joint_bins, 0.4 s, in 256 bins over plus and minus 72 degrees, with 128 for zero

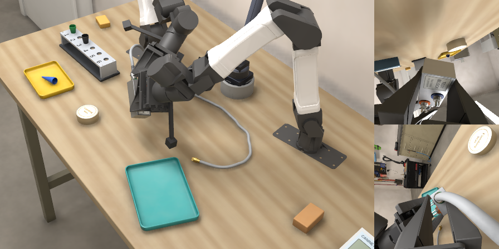R joints 70 -30 153 9 140 -85, 288 -131 147, 88 20 -43, -26 -55 -79, 25. L joints 44 10 122 -3 52 -57, 333 -67 78, 2 -86 -51, 87 -24 43, 45. Camera 1099 814 1013, -56 -52 -65, -68 73 1

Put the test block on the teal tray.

128 125 134 120 129 118 46 128 128 128 127 128 128 118
